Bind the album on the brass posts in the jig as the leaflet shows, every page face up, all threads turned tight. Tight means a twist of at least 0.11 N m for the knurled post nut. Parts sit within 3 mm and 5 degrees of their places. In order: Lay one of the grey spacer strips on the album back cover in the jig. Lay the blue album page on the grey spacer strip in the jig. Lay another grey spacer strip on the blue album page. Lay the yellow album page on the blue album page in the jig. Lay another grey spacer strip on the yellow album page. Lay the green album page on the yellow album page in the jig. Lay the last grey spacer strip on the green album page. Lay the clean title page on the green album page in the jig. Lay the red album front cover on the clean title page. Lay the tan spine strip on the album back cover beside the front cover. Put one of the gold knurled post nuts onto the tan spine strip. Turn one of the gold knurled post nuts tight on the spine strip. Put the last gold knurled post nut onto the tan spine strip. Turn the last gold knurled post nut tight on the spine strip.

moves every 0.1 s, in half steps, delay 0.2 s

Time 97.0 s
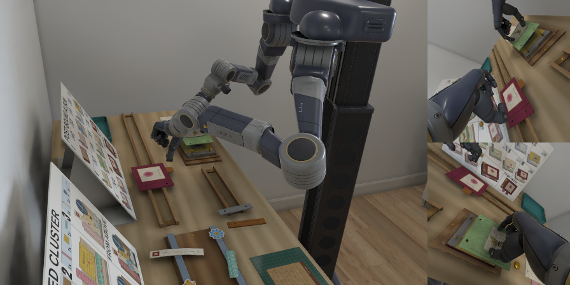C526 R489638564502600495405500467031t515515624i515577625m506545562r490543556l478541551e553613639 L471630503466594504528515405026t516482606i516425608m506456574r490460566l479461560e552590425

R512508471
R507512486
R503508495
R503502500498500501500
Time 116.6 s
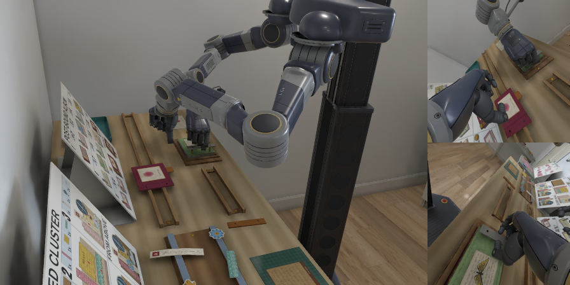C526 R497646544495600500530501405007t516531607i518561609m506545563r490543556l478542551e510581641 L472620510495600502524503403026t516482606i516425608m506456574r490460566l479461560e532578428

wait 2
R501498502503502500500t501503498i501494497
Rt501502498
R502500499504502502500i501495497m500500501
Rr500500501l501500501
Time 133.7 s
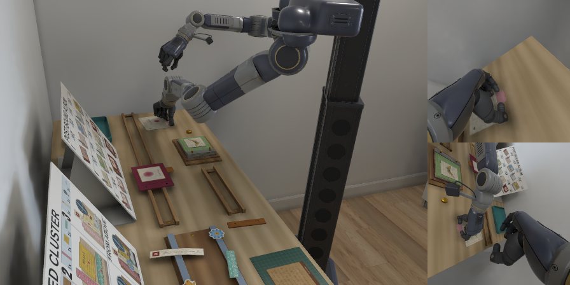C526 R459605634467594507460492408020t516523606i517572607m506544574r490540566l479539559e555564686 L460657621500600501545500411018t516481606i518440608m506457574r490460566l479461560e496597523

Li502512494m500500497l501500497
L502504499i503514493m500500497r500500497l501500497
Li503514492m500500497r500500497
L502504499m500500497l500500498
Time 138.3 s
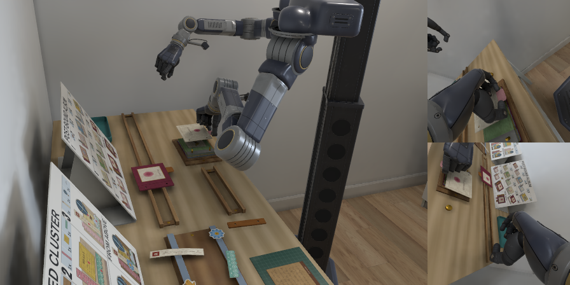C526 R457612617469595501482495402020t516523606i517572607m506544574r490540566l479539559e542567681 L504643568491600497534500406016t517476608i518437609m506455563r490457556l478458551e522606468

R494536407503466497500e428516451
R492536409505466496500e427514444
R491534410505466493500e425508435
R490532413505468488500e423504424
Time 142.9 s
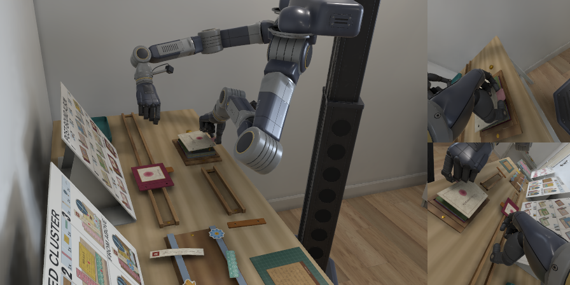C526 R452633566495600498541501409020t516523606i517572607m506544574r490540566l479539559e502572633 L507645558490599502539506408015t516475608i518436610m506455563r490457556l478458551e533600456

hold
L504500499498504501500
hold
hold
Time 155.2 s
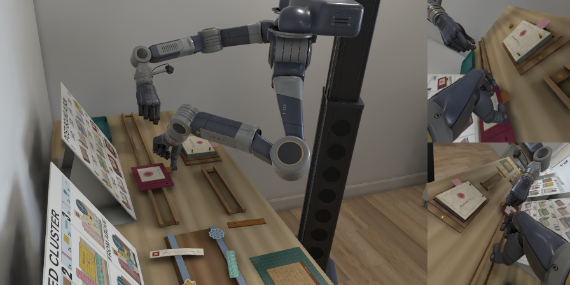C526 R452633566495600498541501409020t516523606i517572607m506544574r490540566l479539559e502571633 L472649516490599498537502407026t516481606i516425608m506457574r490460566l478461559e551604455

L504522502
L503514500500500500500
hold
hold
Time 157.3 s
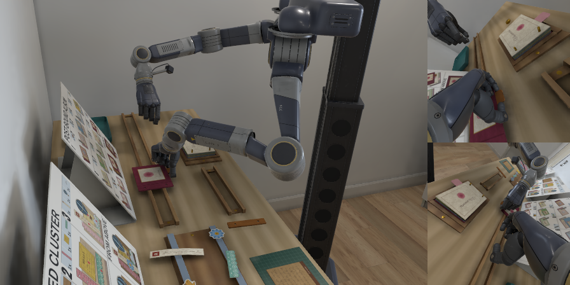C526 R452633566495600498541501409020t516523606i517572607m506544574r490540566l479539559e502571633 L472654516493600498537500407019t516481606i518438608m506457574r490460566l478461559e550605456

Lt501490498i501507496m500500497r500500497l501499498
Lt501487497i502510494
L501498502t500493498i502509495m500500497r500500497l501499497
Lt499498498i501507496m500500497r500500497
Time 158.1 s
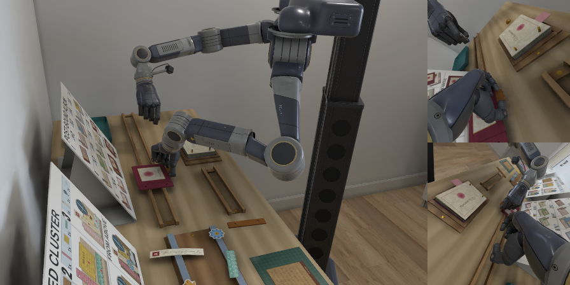C526 R452633566495600498541501409020t516523606i517572607m506544574r490540566l479539559e502571633 L472654516494600498537500407015t517477606i518438608m506457569r490460561l479460555e550605456

Lm500500501r500500501
Lt500499500l500500501
hold
hold
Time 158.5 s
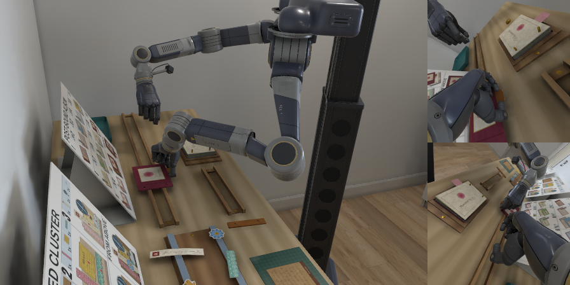C526 R452633566495600498541501409020t516523606i517572607m506544574r490540566l479539559e502571633 L472654516494600498537500407016t517478606i518438608m506457569r490459561l479460555e550605456

hold
L501490502
L501484502
L501480502
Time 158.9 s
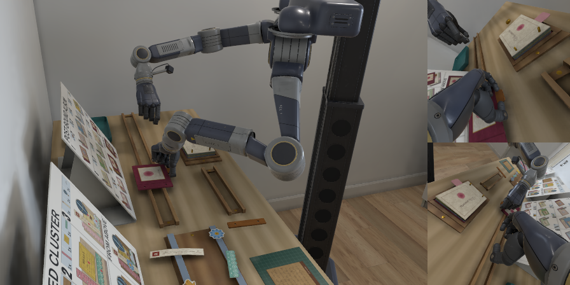C526 R452633566495600498541501409020t516523606i517572607m506544574r490540566l479539559e502571633 L472654516494600498537500407016t517478606i518438608m506457569r490459561l478460556e550605456

L503478500
L503466500
L503454503
L506446510
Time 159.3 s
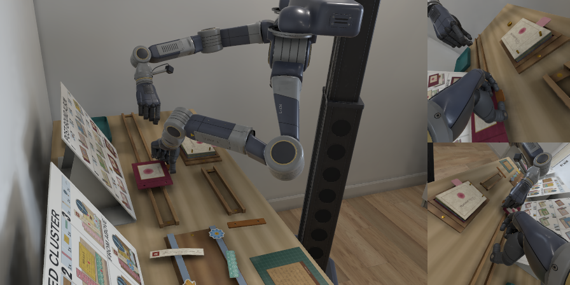C526 R452633566495600498541501409020t516523606i517572607m506544574r490540566l479539559e502571633 L472649516494600498537500407016t517478607i518438607m506457569r490459561l478460556e549604455

L511446522
L525462550
L537482576500502500500
L545494594e472516519
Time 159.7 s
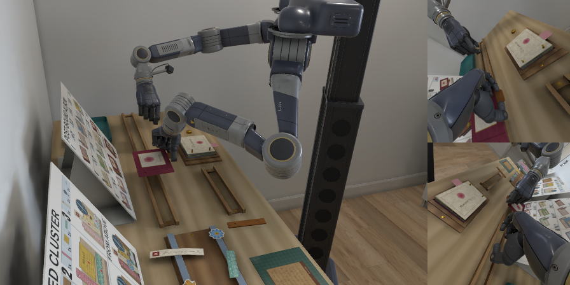C526 R452633566495600498541501409020t516523606i517572607m506544574r490540566l479539559e502571633 L473638519493600497537500407016t517478607i518438607m506457569r490459561l478460556e546602454

L547496600500502500500
L548498601500502500500
L550498600500504500500
L550498600
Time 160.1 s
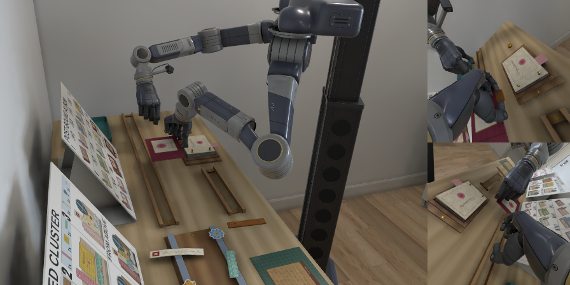C526 R452633566495600498541501409020t516523606i517572607m506544574r490540566l479539559e502571633 L483637540494600497536500407016t517478607i518438607m506457569r490459561l478460556e539606459

L549500598
L547502594503502500500
L542504585
L534510569500502500500i500503499
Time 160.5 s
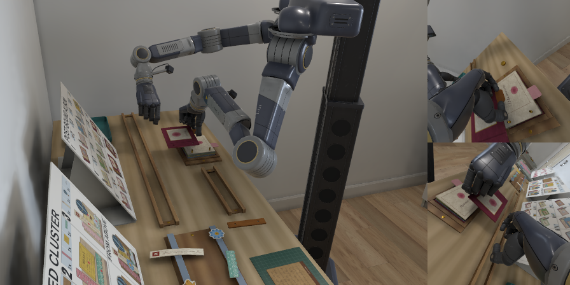C526 R452633566495600498541501409020t516523606i517572607m506544574r490540566l479539559e502571633 L491637559494600497534499406016t517478607i518438607m506457569r490459561l478460556e532611469

L528516553
L521520540
L516520531
L509512516
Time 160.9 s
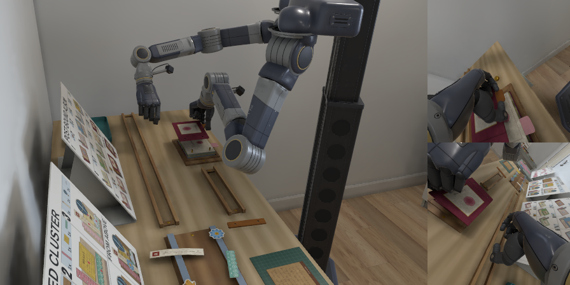C526 R452633566495600498541501409020t516523606i517572607m506544574r490540566l479539559e502571633 L499640575494600497533499406016t517478607i518438607m506457569r490459561l478460556e527617482

hold
L503498500
hold
hold
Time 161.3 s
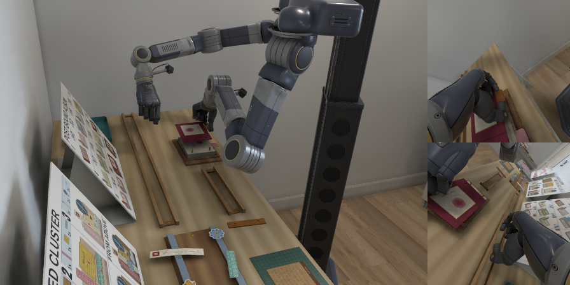C526 R452633566495600498541501409020t516523606i517572607m506544574r490540566l479539559e502571633 L500642578494600498533500406016t517478607i518438607m506457569r490459561l478460556e528618484

hold
hold
hold
L500500497
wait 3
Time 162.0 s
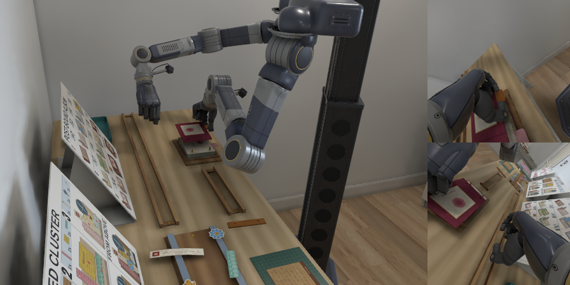C526 R452633566495600498541501409020t516523606i517572607m506544574r490540566l479539559e502571633 L500642578494600498533500406016t517478607i518438607m506457569r490459561l478460556e528618483

L508502485497498500500
L512504468496496498500
L513504460496496498500
L513504460495496497500
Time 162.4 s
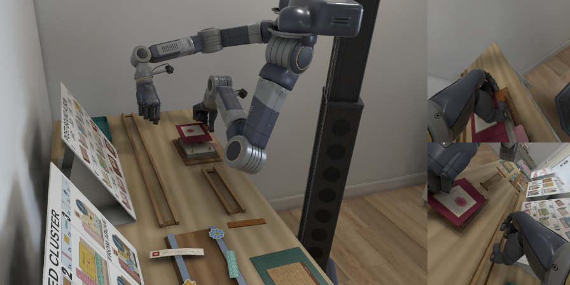C526 R452633566495600498541500409020t516523606i517572607m506544574r490540566l479539559e502571633 L501643576494600497534499406016t517478607i518438607m506457569r490459561l478460556e528618482

L510510472
L507514486
hold
hold
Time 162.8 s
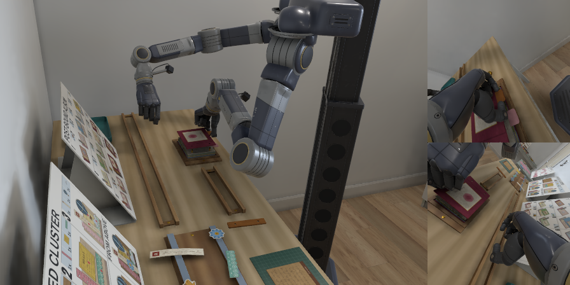C526 R452633566495600498541501409020t516523606i517572607m506544574r490540566l479539559e502571633 L503645568496600494536496407016t517478607i518438607m506457569r490459561l478460556e533616475

hold
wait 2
L503500503499500498500t499498498
L504500505497498500500
hold
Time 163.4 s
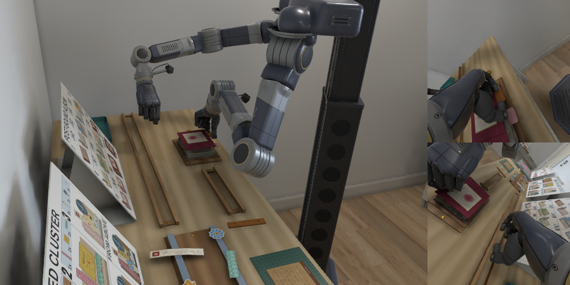C526 R452633566495600498541501409020t516523606i517572607m506544574r490540566l479539559e502571633 L503645568496600494536496407016t517478607i518438607m506457569r490459561l478460556e532616476

hold
hold
L500500500
L500502500500502500500
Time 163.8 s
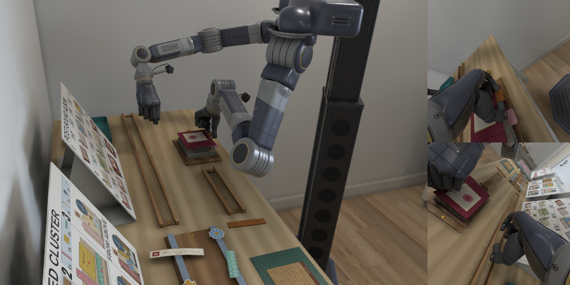C526 R452633566495600498541501409020t516523606i517572607m506544574r490540566l479539559e502571633 L504645569496600493537494407016t516478606i518438608m506457569r490459561l478460556e532616476

L503504500
L503504500
L502504499
L502504499
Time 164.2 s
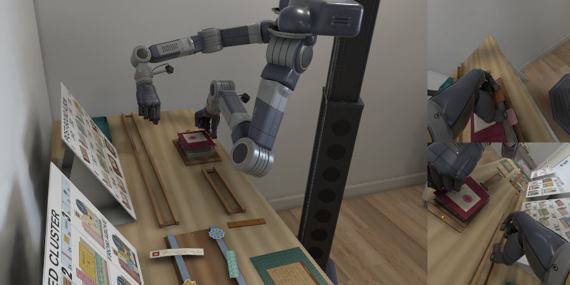C526 R452633566495600498541501409020t516523606i517572607m506544574r490540566l479539559e502571633 L504646569496600493536494407016t516478606i518438608m506457569r490459561l478460556e532616476

L503506500
L503506500
hold
hold
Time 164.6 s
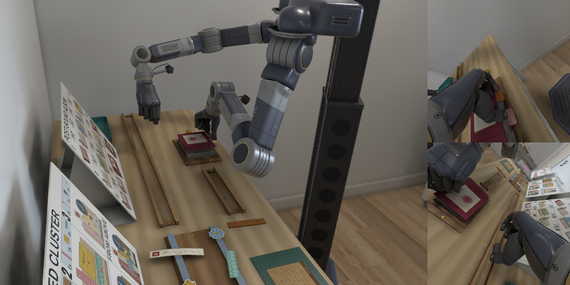C526 R452633566495600498541501409020t516523606i517572607m506544574r490540566l479539559e502571633 L504648569496600493536495407016t516478606i518438608m506457569r490459561l478460556e533616476

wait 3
L501500502500498500500
hold
L503498500500498500500
L502498499500496500500
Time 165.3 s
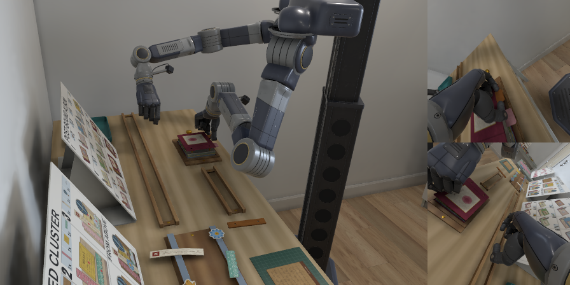C526 R452633566495600498541501409020t516523606i517572607m506544574r490540566l479539559e502571633 L503648569497600493537494407016t516478606i518438608m506457569r490459561l478460556e533616476

hold
hold
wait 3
L503500500501500502500
L503502500
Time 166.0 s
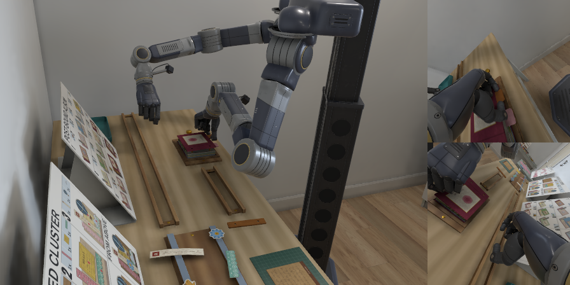C526 R452633566495600498541501409020t516523606i517572607m506544574r490540566l479539559e502571633 L503648569497600493538494408016t516478606i518438608m506457569r490459561l478460556e533616476

L503504500501502504500
L503504500501502504500
L503504500503500503500
L504504499503500503500
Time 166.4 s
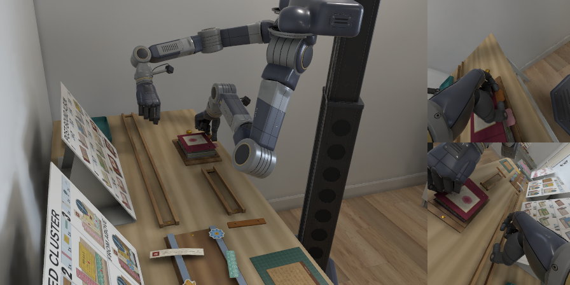C526 R452633566495600498541501409020t516523606i517572607m506544574r490540566l479539559e502571633 L503648569495600494538496407016t516478606i518438608m506457569r490459561l478460556e534616475

L503504500501500504500
L503504500501500504500
L503502500503500503500
L503500500
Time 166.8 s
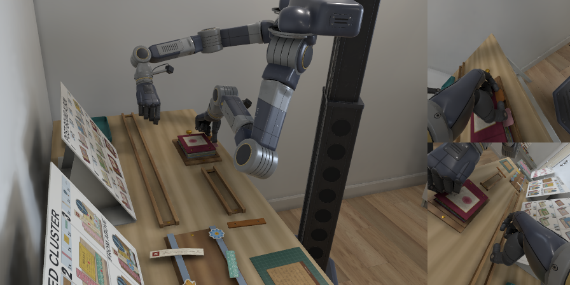C526 R452633566495600498541501409020t516523606i517572607m506544574r490540566l479539559e502571633 L504650569492600495538499407016t516478606i518438608m506457569r490459561l478460556e535615473

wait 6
Lt500499500i500502500
Lt499500500i500501500
Lt500502500i500498500
Lt499503500i500497499
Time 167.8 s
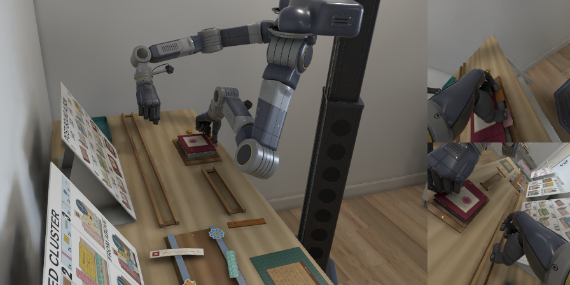C526 R452633566495600498541501409020t516523606i517572607m506544574r490540566l479539559e502571633 L504650569492600496538500407016t516478606i518438608m506457569r490459561l478460556e535615472

Lt498504500i499496499
Lt500504501i499490500m500500502r500500502l500500501
Lt501501500i499491500m500500503l500500502
Lt502498500m500500504r500501503l501501502
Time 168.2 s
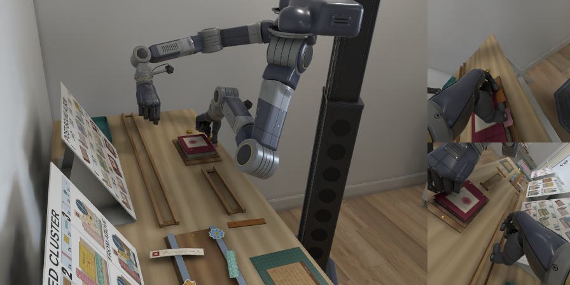C526 R452633566495600498541501409020t516523606i517572607m506544574r490540566l479539559e502571633 L504650569491600496538500407021t515481606i517434607m506457569r490459561l478460556e535615472

Lr500500502l501501502
Lm500500502r500500502
Lr500500502l500500501
hold
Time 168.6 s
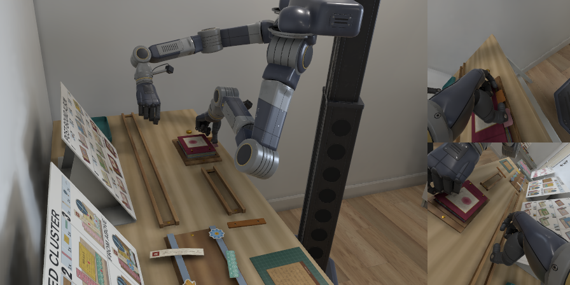C526 R452633566495600498541501409020t516523606i517572607m506544574r490540566l479539559e502571633 L504650569491600496538500407024t516480606i517426607m506457573r490460564l479461558e535615472

hold
R508498515497506503500 L503484500
R515496532495514507500 L502466499
R522494553495522510500 L499454496500504503500
R528492566493526514500e554508601 L497454487500508506500t500497500i500503500
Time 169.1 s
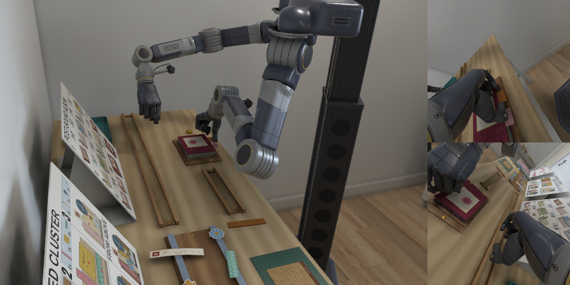C526 R453633568494600497538500408020t516523606i517572607m506544574r490540566l479539559e503572636 L504647568492600496538500407024t517480606i517426607m506457574r490460566l478461559e535615473

R531492572492530515500e567508604 L491466471501516510500t500498500
R532490570491532514500e577512595 L484482458502522514500i500502500
R533490572492532512500e584514584 L481492448503524519500t500497499i500503499r500500499
R533490575494532511500e586508574 L481494445504526520500t501493498i501506498m500500497r500500497l501499498
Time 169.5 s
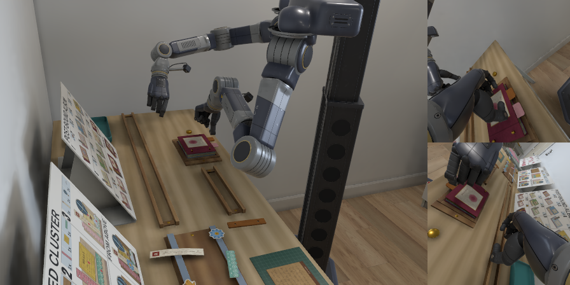C526 R458631582483598495518498402020t516523606i517572607m506544574r490540566l479539559e514574657 L502639564486599498529502404021t517478606i517429607m506457574r490460566l478461559e532612469

R533490577494534508500e588506564 L484494448504526517500t500500501i500500501m500500501r500500501l501500500
R534490579494534505500e590504554 L484494451505524514500t500502501i500498501m500500501r500500501
R533492580495534504500e590500546 L482496452504518510500
R533492580496536501500e589496539 L482496455504510507500l500500501e513436460
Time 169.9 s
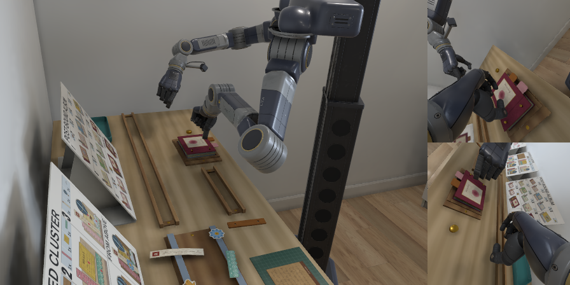C526 R464629598474596495493493400020t516523606i517572607m506544574r490540566l479539559e534576674 L497638553472596505510508401016t517475606i517431607m506457573r490460565l479461558e535597453

R533490580496536501500e589494532 L483496462501506504500e509452471
R533490580497534503500e588494524 L487496469500502503500e504462480
R531490582497534503500e587494517 L493496482e502476490
R530490580497536500500e584492511 L499498493500500500500e500492497
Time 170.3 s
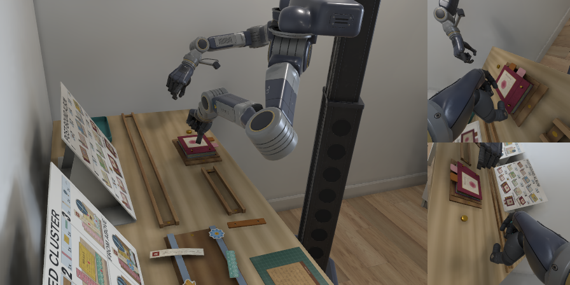C526 R472627618470595500464489407020t516523606i517572607m506544574r490540566l479539559e559575685 L492637544468594509501510401020t517477607i517429608m506457574r490460566l479461560e538581443

R531490579497536500500e583490507 L502500499
R531490579498536501500e581490501
R531490579498536504500e578490495
R531490579498534504500
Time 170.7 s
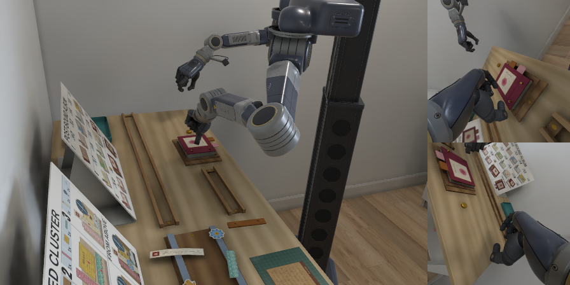C526 R477625634470595505443486419020t516523606i517572607m506544574r490540566l479539559e573574686 L492636543468594509501510401020t517477607i517429608m506457574r490460566l479461560e538580442

R531490579500534503500
R530490577501536504500
R530490574502534506500
R531490572501532504500e554490482
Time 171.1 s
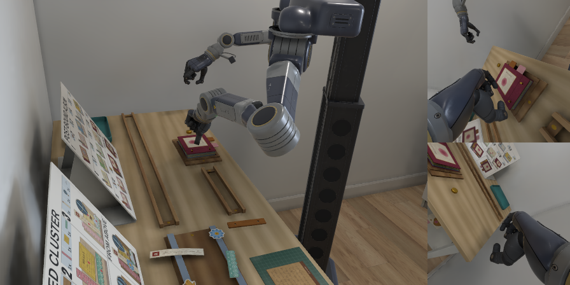C526 R484623652469594512424483437020t516523606i517572607m506544574r490540566l479539559e590573684 L492636543468594509501510401020t517477607i517429608m506457574r490460566l479461560e538580442

R525490563501526504500e542490484
R522494553503520503500e534494487
R517494544503516503500
R513494534501510502500
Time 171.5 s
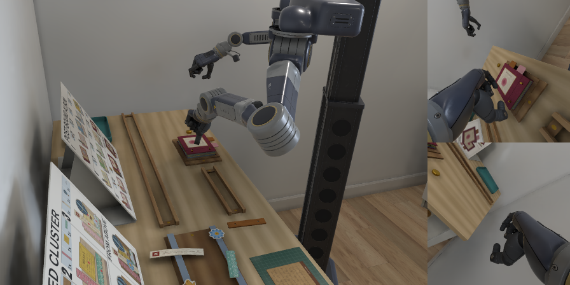C526 R489621667469593519413481455020t516523606i517572607m506544574r490540566l479539559e603571680 L492636543468594509501510401020t517477607i517429608m506457574r490460566l479461560e538580442

R509496519501506502500
hold
R502500499500500500500
hold
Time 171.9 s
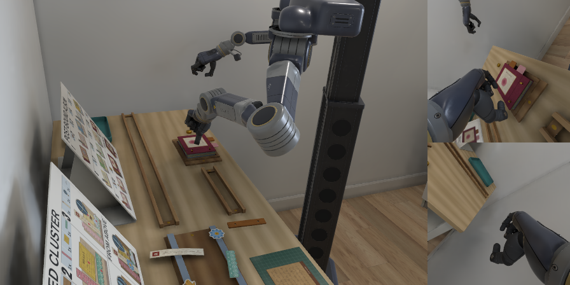C526 R491620674470593522410480461020t516523606i517572607m506544574r490540566l479539559e607571678 L492636543468594509501510401020t517477607i517429608m506457574r490460566l479461560e538580442

hold
hold
hold
R503498497
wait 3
B499502501
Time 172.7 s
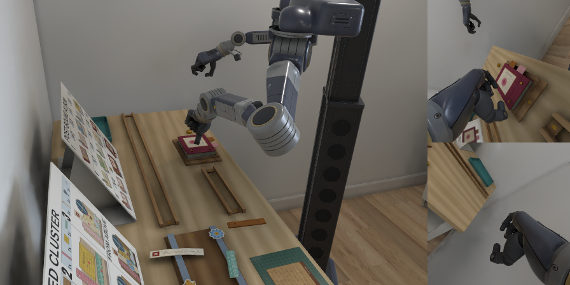C526 R491620673470593522410480461020t516523606i517572607m506544574r490540566l479539559e607571678 L492636543468594509501510401020t517477607i517429608m506457574r490460566l479461560e538580442

B495509504
B490519508
R503494492 B484529513
B479538517
B475545520
